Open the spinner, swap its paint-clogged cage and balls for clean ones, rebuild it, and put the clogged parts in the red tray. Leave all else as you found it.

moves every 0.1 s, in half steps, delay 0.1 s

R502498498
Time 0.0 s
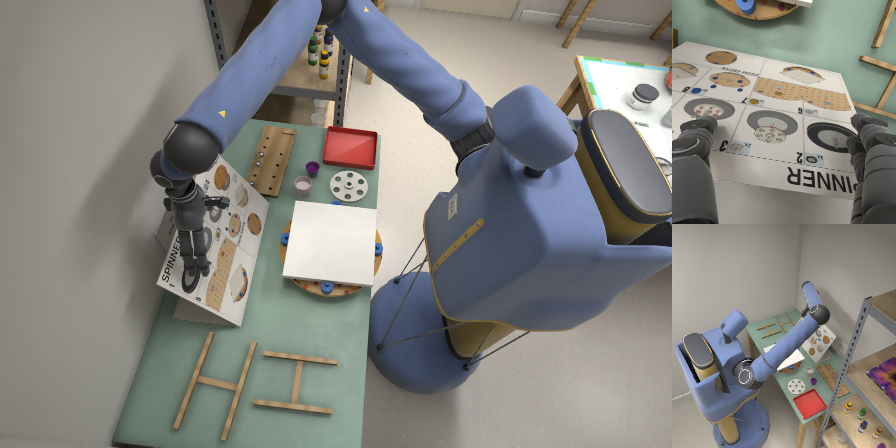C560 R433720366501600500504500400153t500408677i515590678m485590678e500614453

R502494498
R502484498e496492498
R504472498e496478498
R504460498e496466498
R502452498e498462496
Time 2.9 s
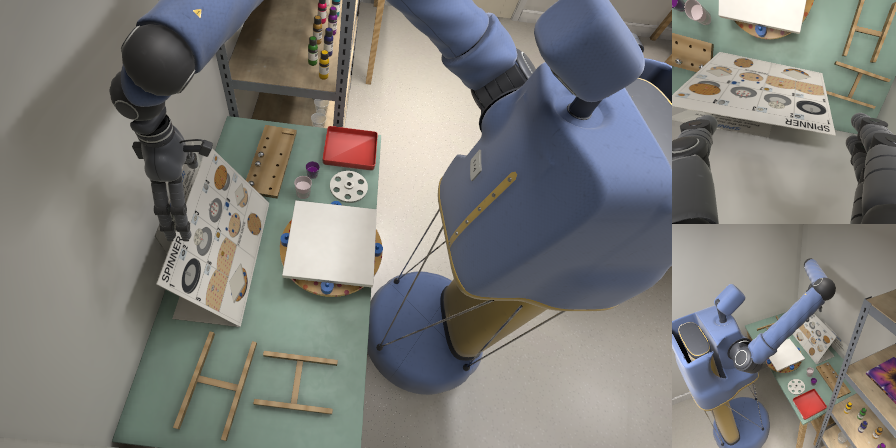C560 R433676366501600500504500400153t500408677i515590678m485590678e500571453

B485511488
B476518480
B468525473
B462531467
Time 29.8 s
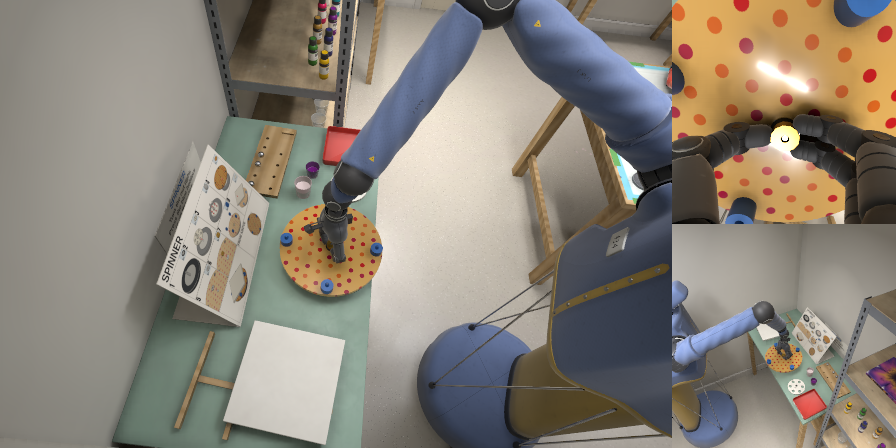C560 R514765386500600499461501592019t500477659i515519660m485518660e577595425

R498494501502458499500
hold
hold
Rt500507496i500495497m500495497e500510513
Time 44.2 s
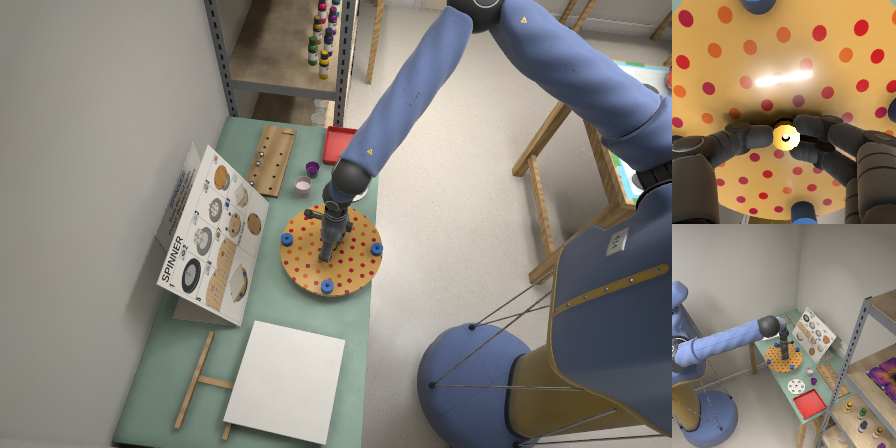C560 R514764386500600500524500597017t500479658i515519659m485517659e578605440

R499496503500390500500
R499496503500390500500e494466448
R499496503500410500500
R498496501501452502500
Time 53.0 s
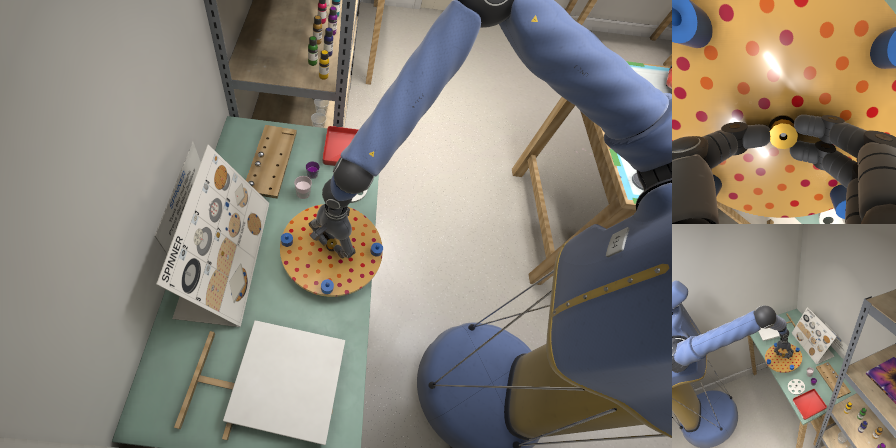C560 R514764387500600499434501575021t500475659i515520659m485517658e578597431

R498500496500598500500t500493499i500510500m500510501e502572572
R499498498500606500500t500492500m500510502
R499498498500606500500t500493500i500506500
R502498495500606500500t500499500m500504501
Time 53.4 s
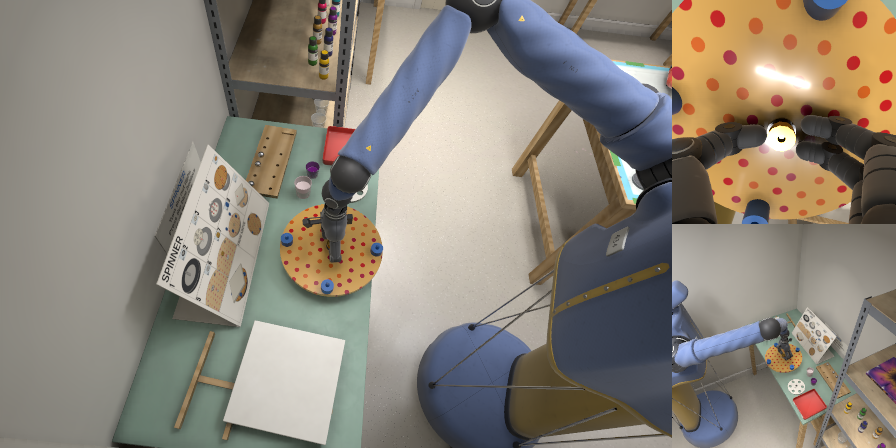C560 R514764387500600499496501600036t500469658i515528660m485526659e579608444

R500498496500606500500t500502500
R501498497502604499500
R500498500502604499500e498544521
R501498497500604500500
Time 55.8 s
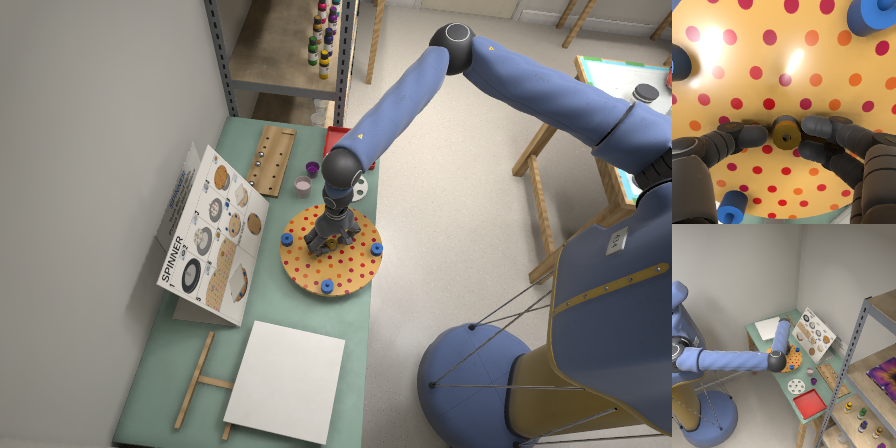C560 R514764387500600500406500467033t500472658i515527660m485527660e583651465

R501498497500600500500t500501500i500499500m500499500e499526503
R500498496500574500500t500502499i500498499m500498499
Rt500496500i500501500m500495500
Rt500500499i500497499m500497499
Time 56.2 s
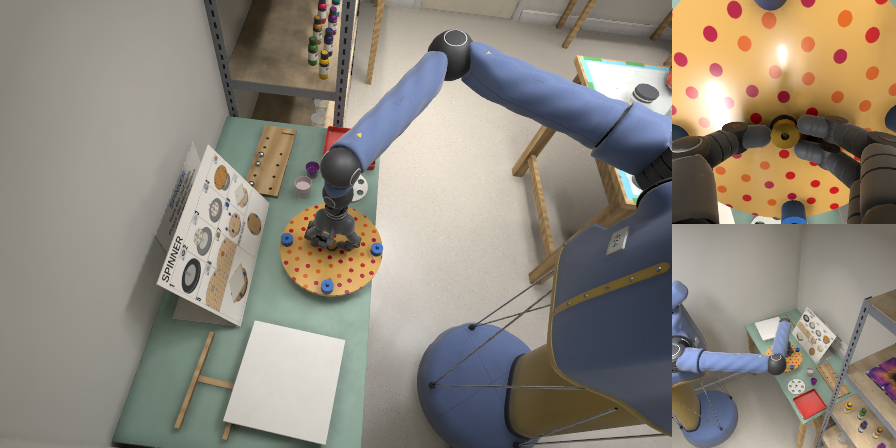C560 R514764387500600499404500526025t500476658i515523660m485522660e583656466

R501498497503496501500t500502499i500495499m500496499e494464492
R501498497503470501500t500505498i500494498m500497498e494450492
R501494497500432500500i500495499m500497499
R502494499499408498500t500504499
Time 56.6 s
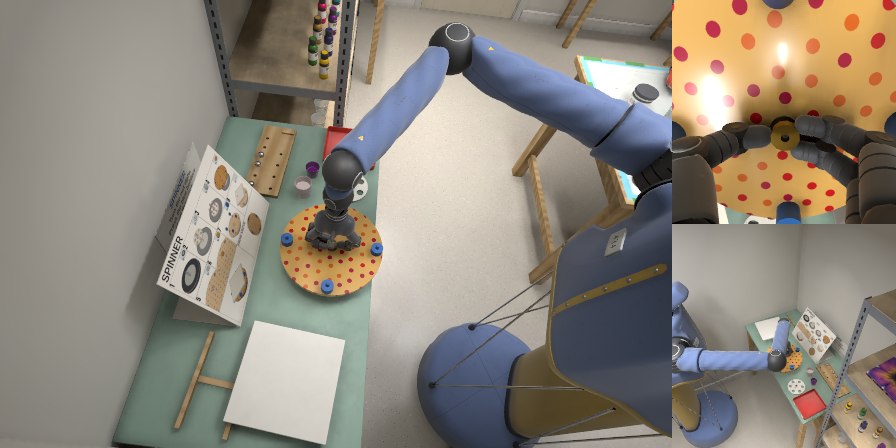C560 R514764387500600500401500512020t500477658i515520659m485518659e582650464

R501498502500400500500m500497500e497474493
R500496500500400500500t500504499i500496499
R502496499500398500500m500496499
R502498499500398500500i500495499e496476491
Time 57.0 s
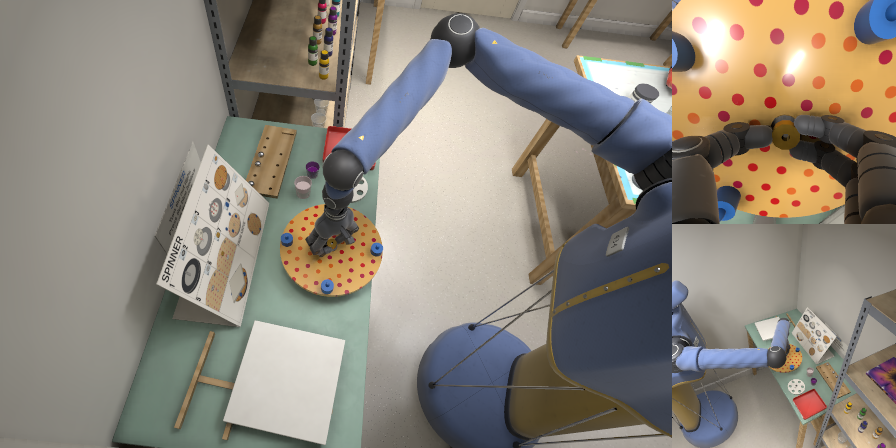C560 R514764387500600500417500444018t500478658i515520659m485517660e582644463

R500496500500398500500
R500498500500400500500e497466488
R502498499500400500500t500504498
R503496501503406501500
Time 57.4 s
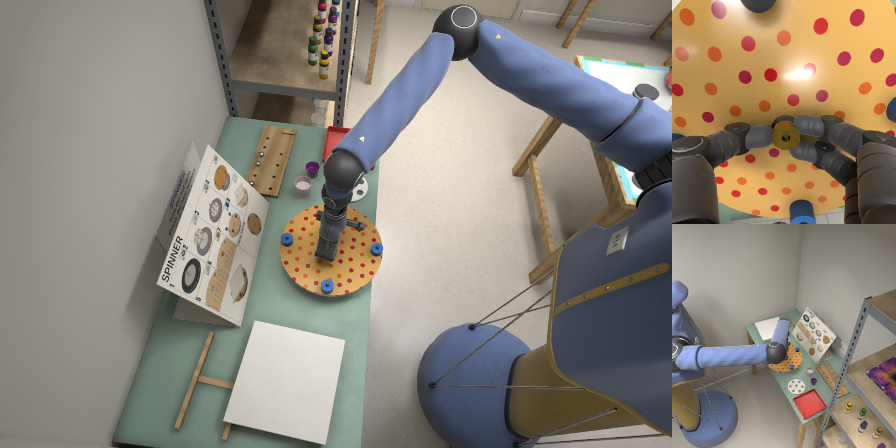C560 R514764387500600499477500403018t500478658i515520660m485517660e581637461

R501498502502410499500
R502498499500410500500
R502498499500406500500
R503498501500402500500
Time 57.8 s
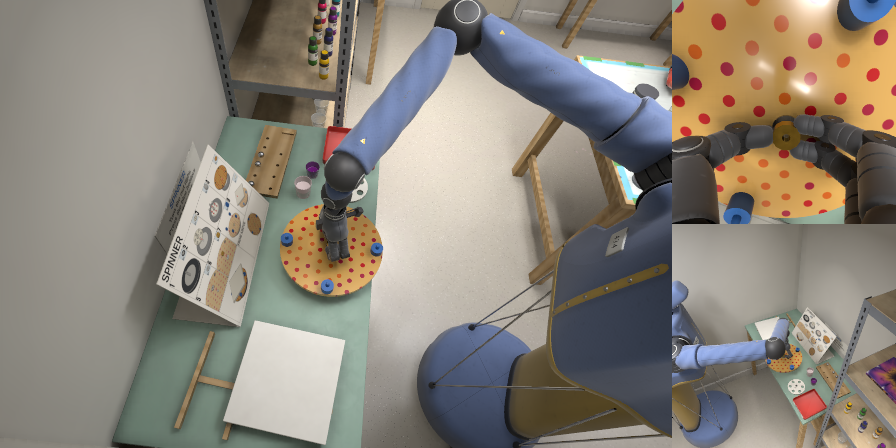C560 R513764387500600500550500413018t500479658i515519660m485517660e580630458

R503498501500398500500
R501498502500396500500
R501496502501396502500
R503498501501396502500e496462477
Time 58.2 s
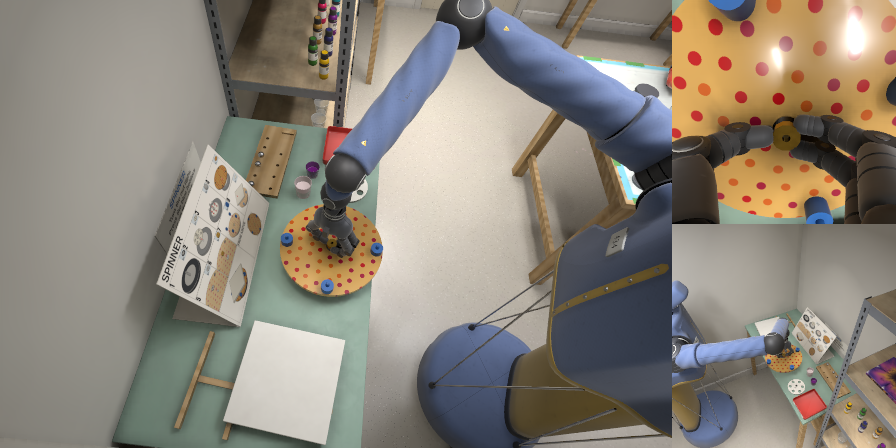C560 R513764386501600500592499462018t500478658i515519660m485518660e580626455

R501498502500394500500
R500496500500394500500
R500496500500396500500
R501496502501396502500e496464471
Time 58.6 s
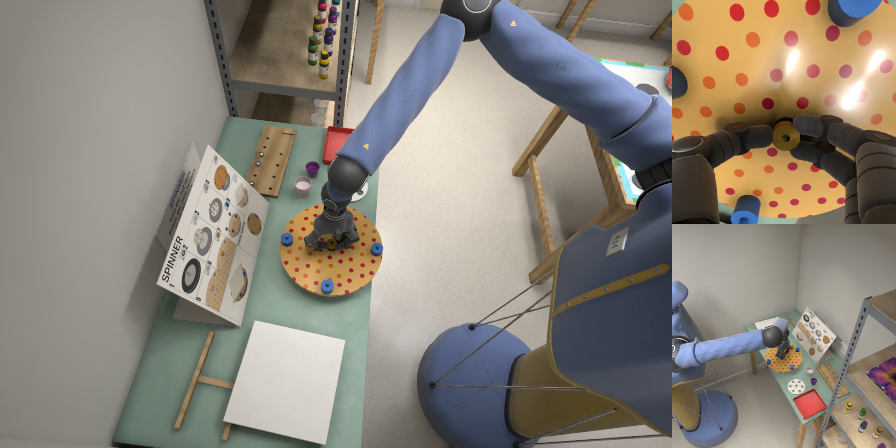C560 R514764386500600500589500545018t500478658i515519660m485517660e579616449

R501496502501396502500
R500496500500396500500
R500496500500394500500e495466465
R500496500500394500500
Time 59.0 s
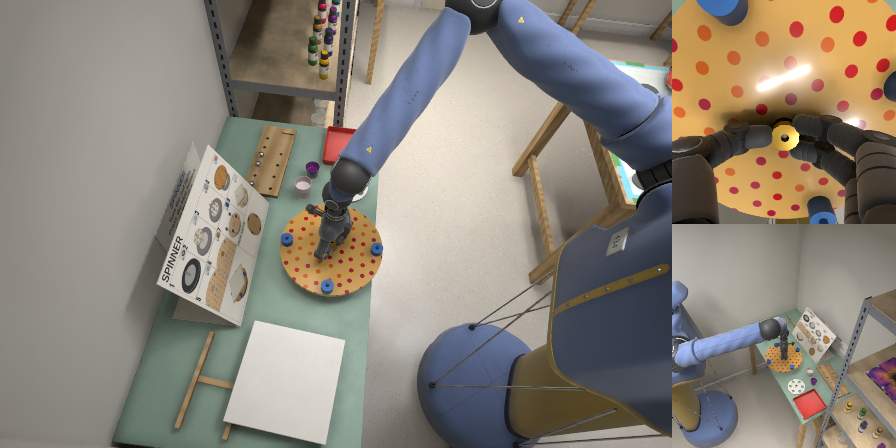C560 R514764386500600500542500591018t500478658i515518660m485517659e578609444

R500496500500394500500
R500496500500394500500e495466456
R500496500500394500500
R500496500500396500500
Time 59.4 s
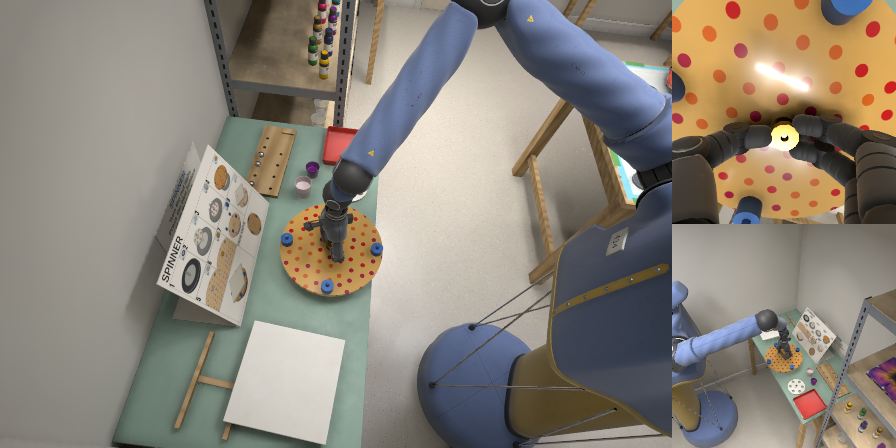C560 R514764386500600500467500594018t500477658i515518660m485516659e578601435

R500496500500426500500
R500496500500468500500
R500496500500494500500
hold
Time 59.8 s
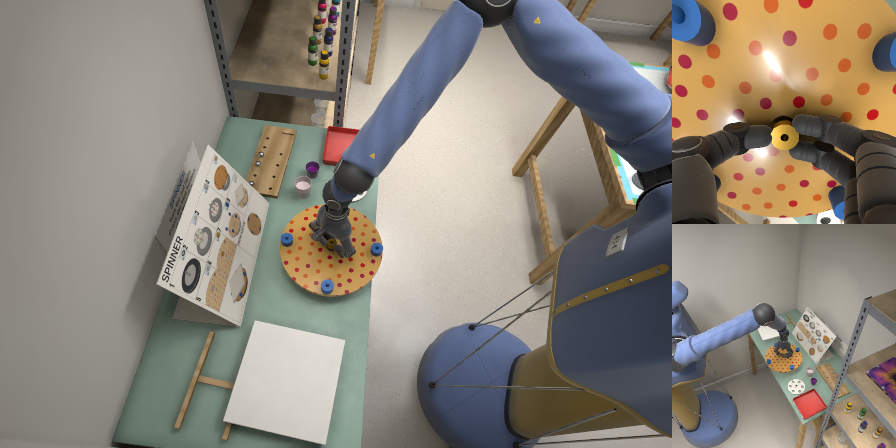C560 R514764386500600500430500572018t500477658i515518660m485516659e577596429

hold
R499492498
R499488498e501506513
R499480498e504510523
R502476499e507506525
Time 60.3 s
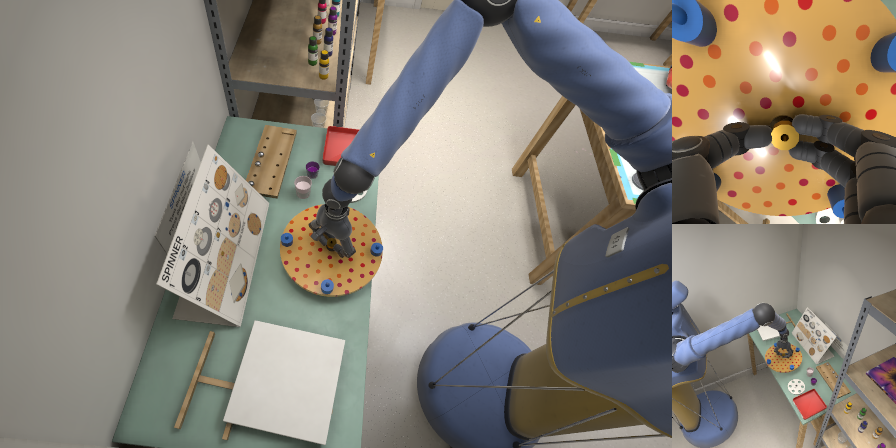C560 R514763386500600500430500572018t500477658i515518660m485516659e578595429

R501470497e509508529
R501466497t500503499i500498498m500498499e510512537
R500468496e509514533
R501474497t500504499i500497498m500497499e506512524
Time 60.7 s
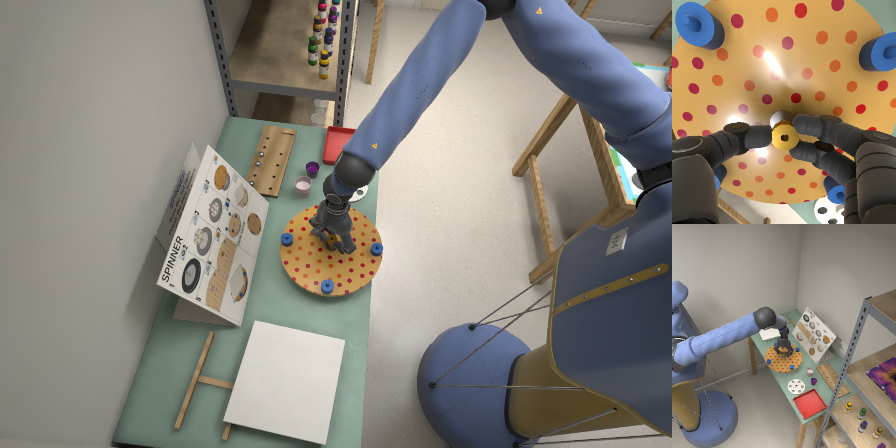C560 R514757387500600500431500572018t500477658i515518660m485516660e580596436

R501484497e501510513
Rt500505498i500496499e498508505
hold
R503498497
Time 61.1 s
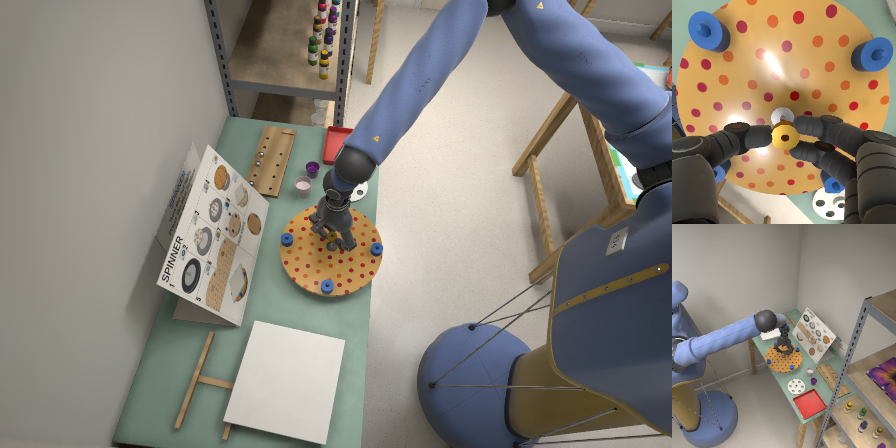C560 R514754387500600500431500572018t500478659i515519660m485517660e582597439

Ri500496498m500496498
hold
R495490494
R484470483500504500500
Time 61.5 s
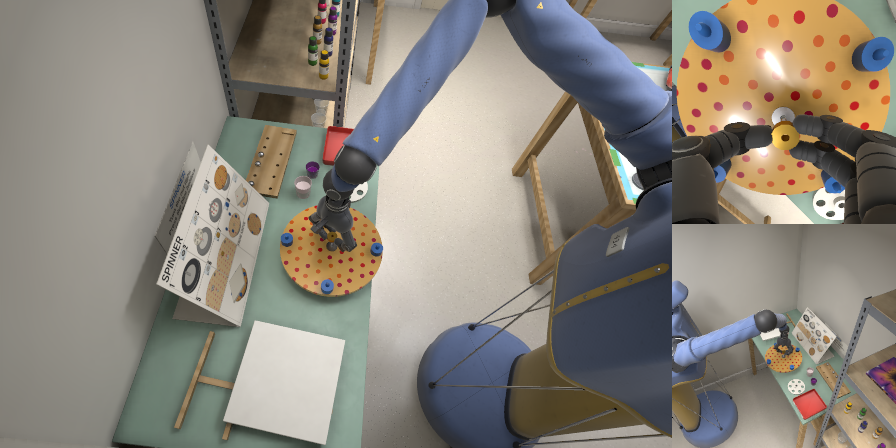C560 R514754387500600500431500572018t500478658i515518660m485517660e582597439

R467454467500510500500
R447448445500514500500
R431460430500518500500
R421484424503520501500
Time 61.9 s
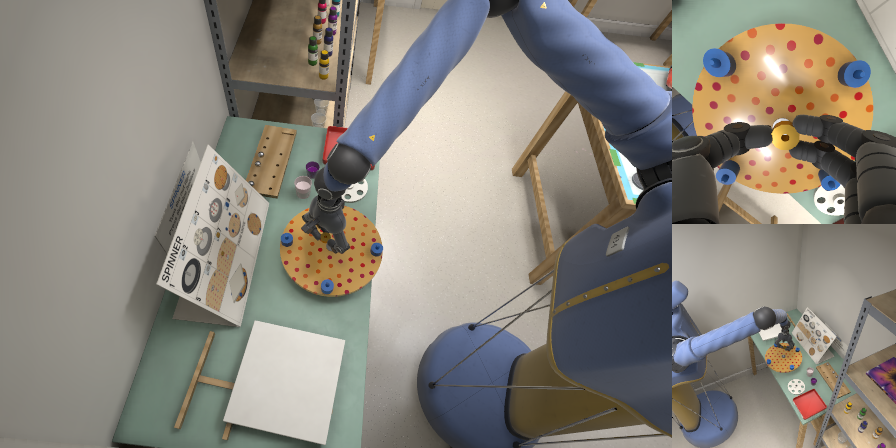C560 R507747380500600499435501576018t500478658i515518660m485517660e580595434

R421512424503520501500
R425536427500520500500
R430552433499520503500
R437568439499518503500
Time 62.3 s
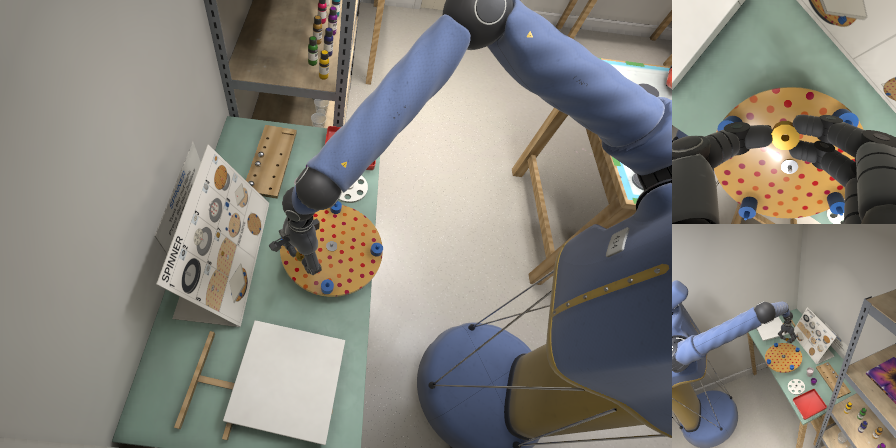C560 R491748365501600500447501585018t500478658i515518660m485517660e570603418

R445578446501514502500e453610445
R456584456501512502500e460612456
R468582468502510504500e470598463
R480570480e480578476
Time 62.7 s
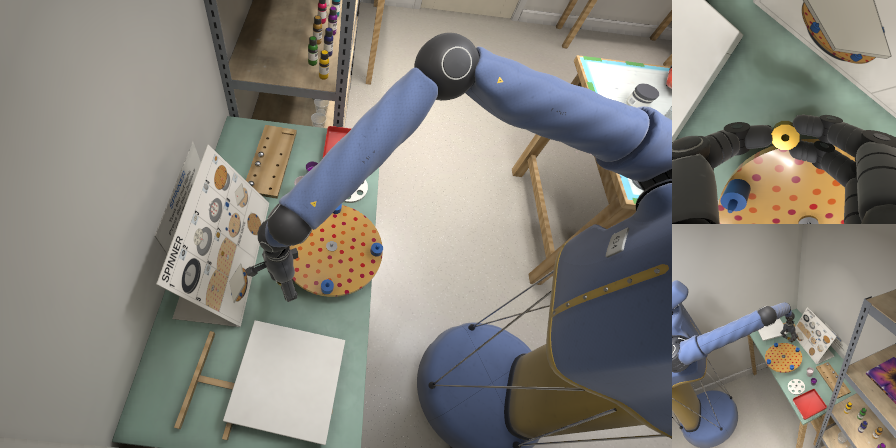C560 R479764354501600500457501590018t500478658i515518660m485517660e561623406

R491556491501502502500e487570491
R498548496e492562501
R502538499t500503499i500498499m500498499e495548502
R502520499t500501500i500499500m500499500
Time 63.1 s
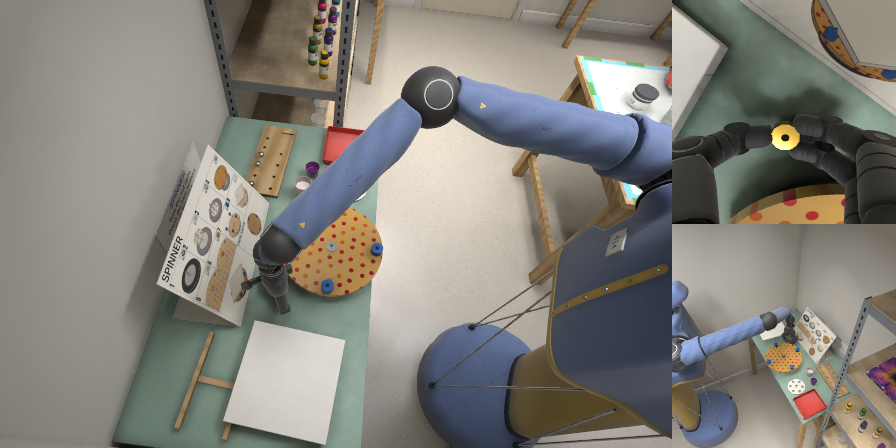C560 R476777351501600500460500591018t500478658i515518660m485517660e558637403

Rt500499500i500501500m500501500
R503498497t500497500i500503500m500503500
Rt500496500i500504500m500504500
Rt500494500i500506500m500508500
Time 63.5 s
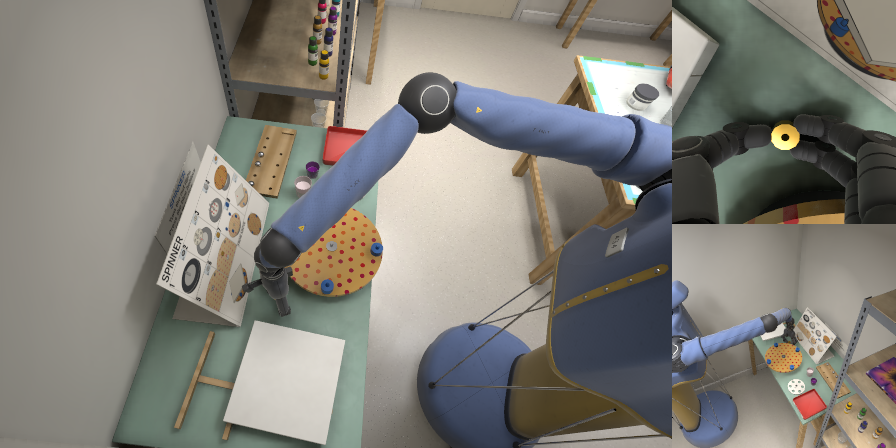C560 R476780351500600500460500591021t500476659i515520660m485518660e558639403

R502498499t500497500i500505500m500507500
hold
Rt500501500
hold
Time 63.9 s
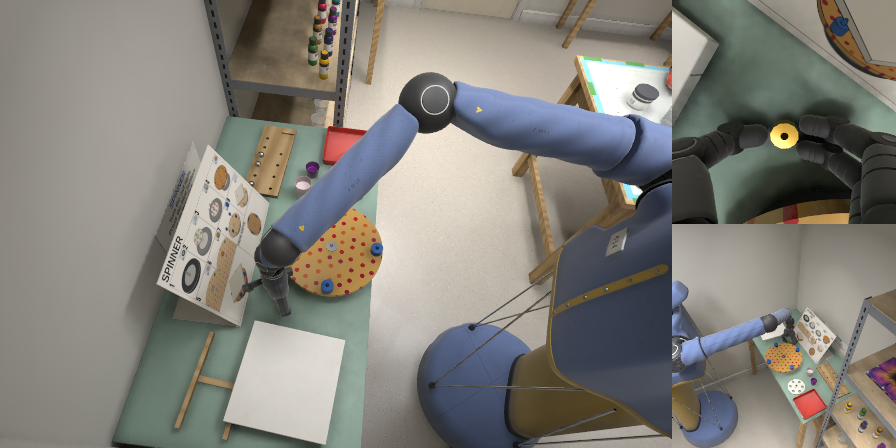C560 R476780351500600500460500591032t500472659i515525660m485525660e558639403

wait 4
R502498499
hold
hold
R504470500
R508440503t500497500i500503500m500502500
R517414514500504500500
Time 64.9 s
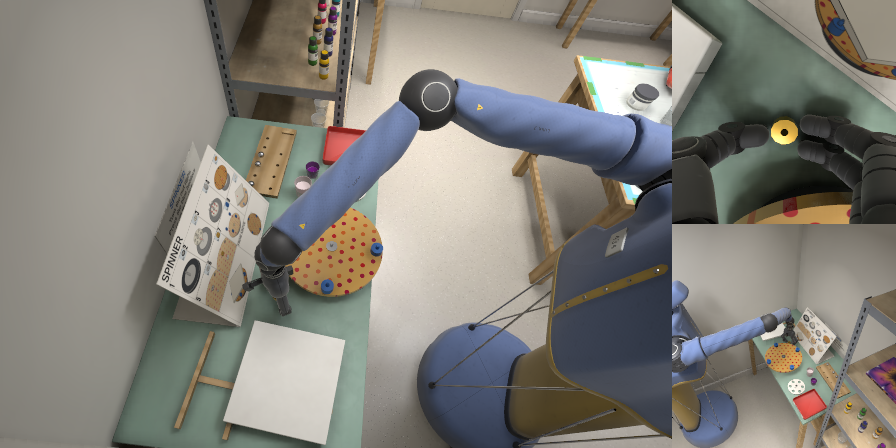C560 R476776351500600500459500591031t500473659i515526660m485526660e558638404

R532406527500510500500i500502500m500502500
R546404543500514500500t500499500
R557410553500514500500
R565422561499516498500
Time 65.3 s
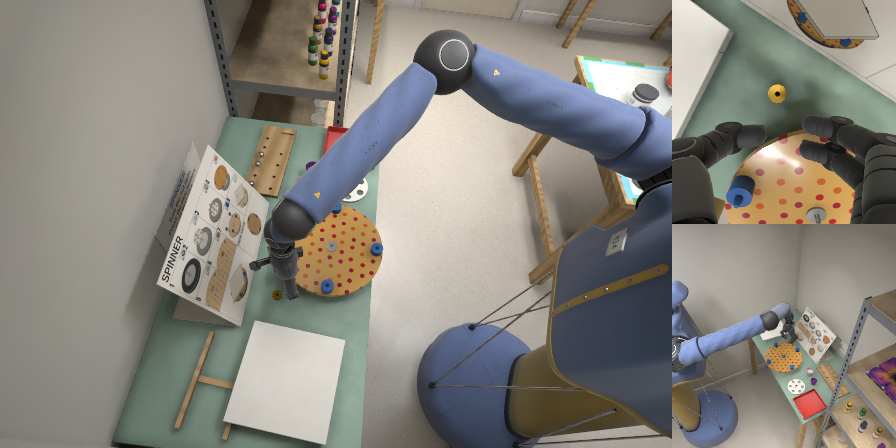C560 R483758358499600500466499594036t500470659i515528660m485528660e563624414

R574438565499520498500
R581458571499522498500
R585480576499522498500
R581510573501520497500
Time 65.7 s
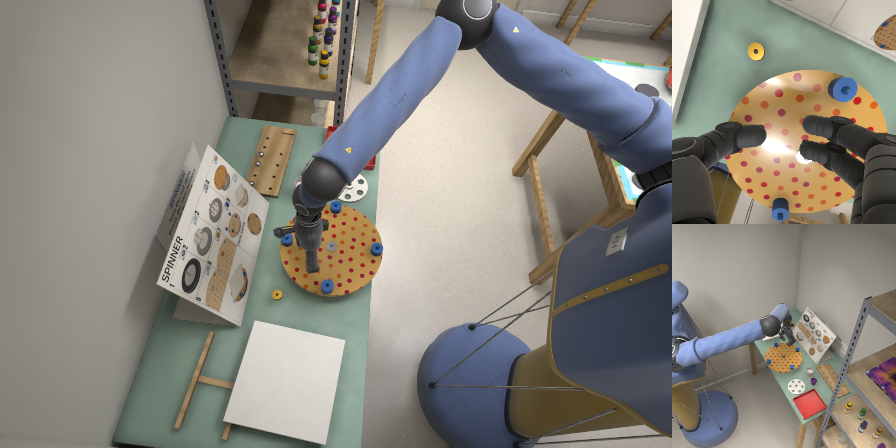C560 R499746372498600500480500598036t500470659i515528660m485528660e573612435

R576536566501520497500
R557548549501516497500
R538544531499510498500
R519526513
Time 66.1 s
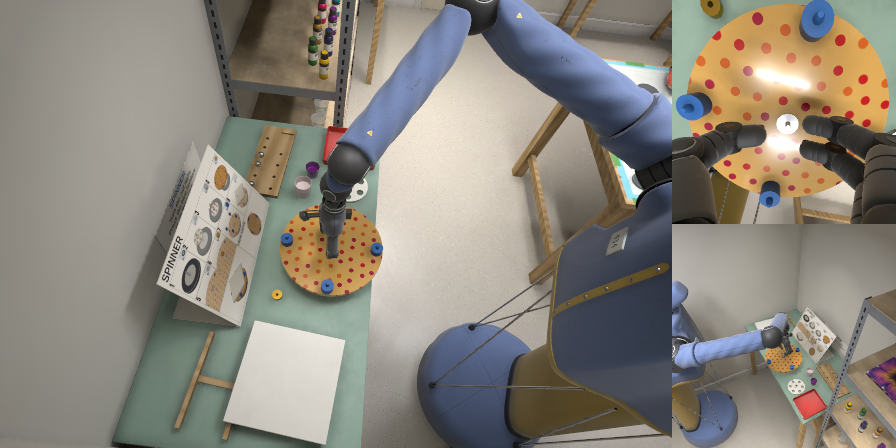C560 R512754385499600500492500600036t500470659i515528660m485528660e581615452

hold
hold
hold
R504520498
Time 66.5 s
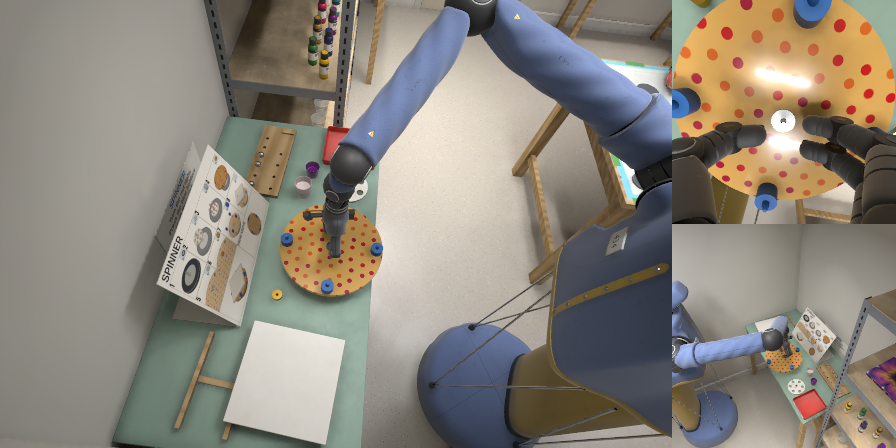C560 R514756386500600500493500600036t500470659i515528660m485528660e582617455

R504540498e488524492
R504548498e485532491
R501536497
R501522497
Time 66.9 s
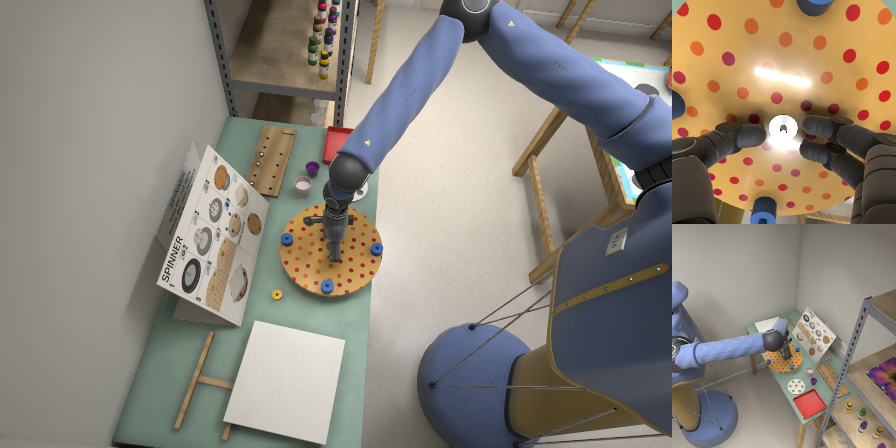C560 R514764386500600500493500600036t500470659i515528660m485528660e580621454

hold
Rt500505500i500496500m500496500
Rt500506500i500495500
Rm500496500
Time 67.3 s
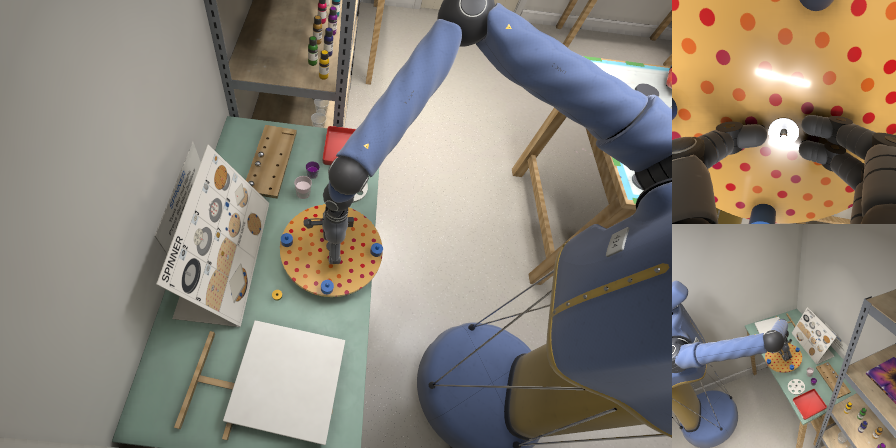C560 R514766386500600500493500600033t500472658i515527660m485527660e580623454

Rt500503500i500495500m500496500
Rt500497501i500496501m500496501
Ri500496501m500496501
R502500499t500497500i500496500m500496500
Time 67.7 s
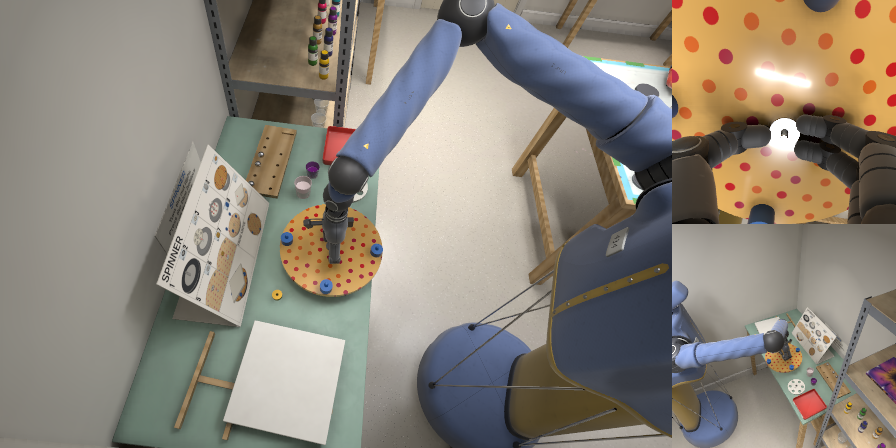C560 R514766386500600500493500600025t500474658i515521660m485522660e579623454

Ri500495500m500495500
Ri500495500
Ri500495500m500496500
Ri500501501m500496501
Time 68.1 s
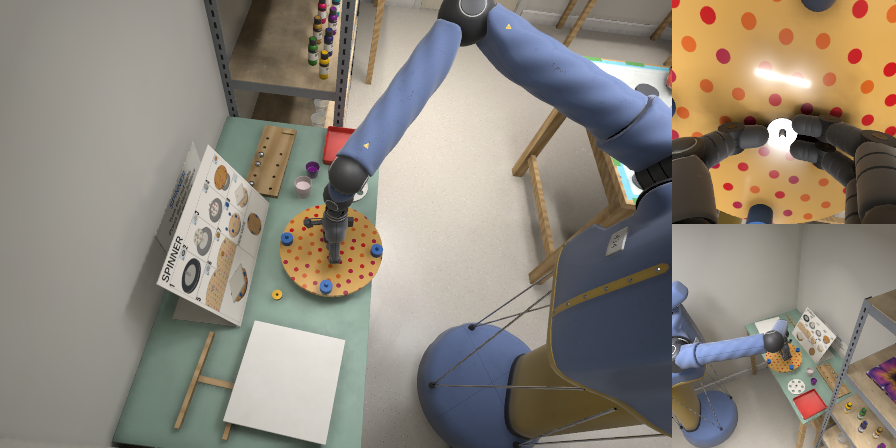C560 R514766387500600500493500600022t500472658i515517660m485517659e580623454

Rt500503500i500499500m500501500
Rt500505499i500499499m500500499
Ri500497499m500499499
hold
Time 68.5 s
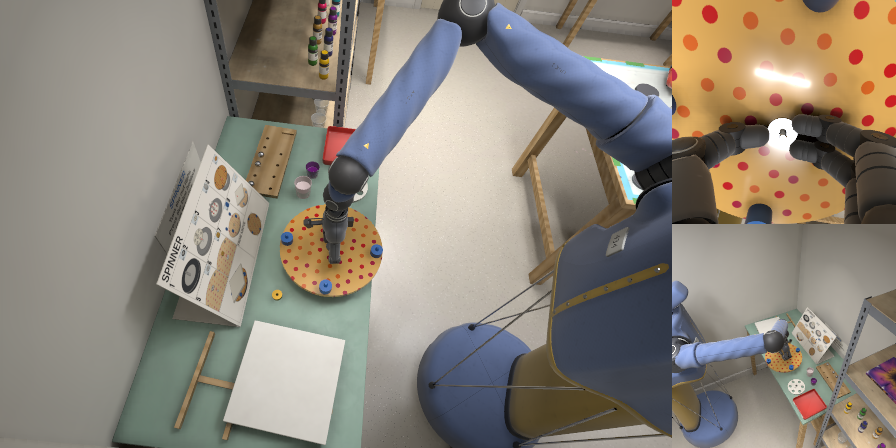C560 R514766386500600500493500600021t500474658i515517660m485517660e580623454

R501496497m500497499
R501490497
R503484497
R503478497
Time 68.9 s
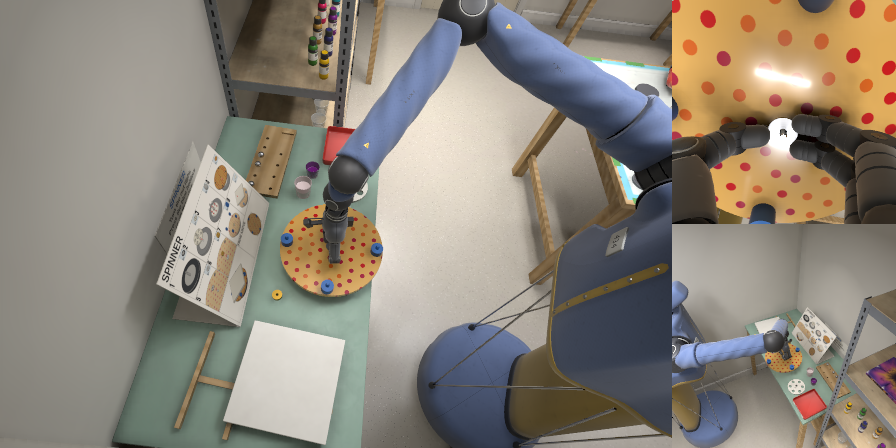C560 R514765386500600500493500600021t500474658i515517660m485517660e580622454

R503476497
R501476497
R501472497
R501470497
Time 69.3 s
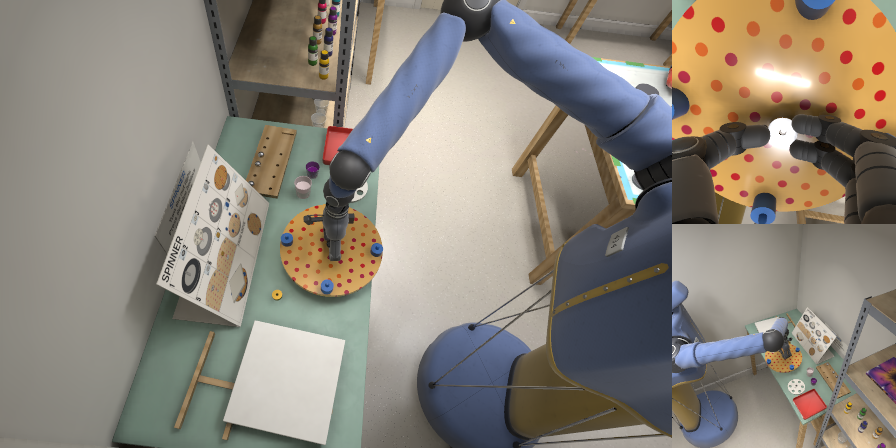C560 R514760386500600500493500600021t500474659i515517660m485517660e581619454

R501472497
R501478497
R501486497
hold
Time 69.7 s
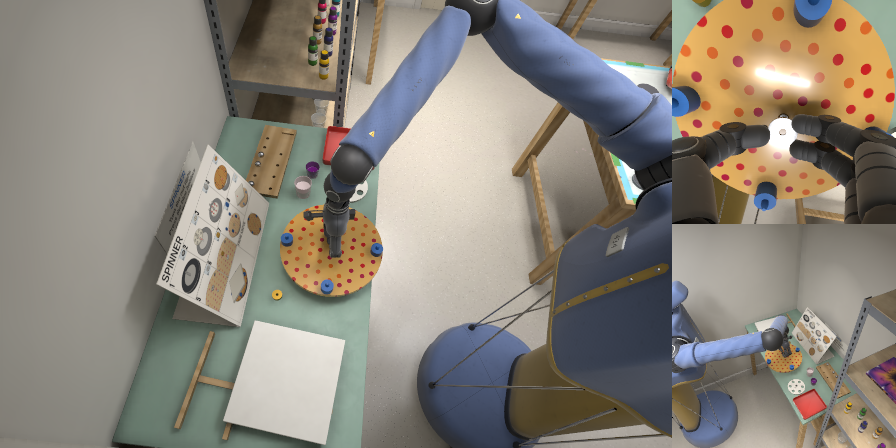C560 R514756386499600500493500600021t500474659i515517660m485517660e582617454

hold
R506478480502512499500
R514456458500526500500
R521446431500544500500
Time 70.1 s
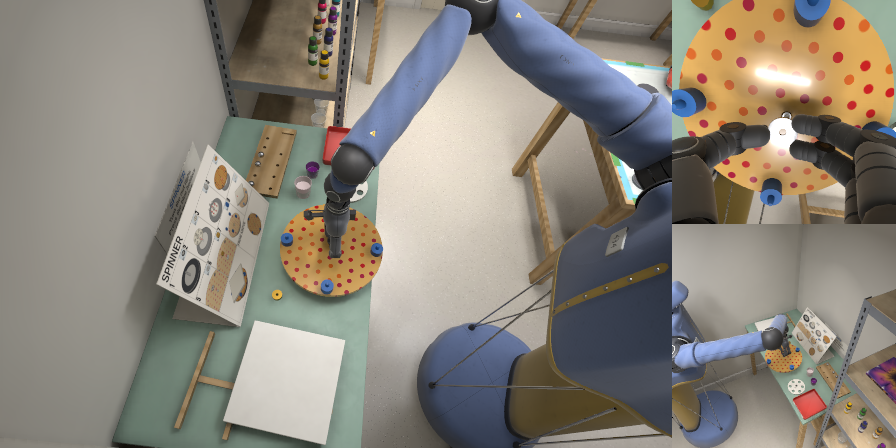C560 R515753384500600500499500600021t500474659i515517660m485517660e582616454

R527452411500558500500
R531474394500568500500e469512457
R532498391500572500500e462528449
R532524391499572498500e457548449
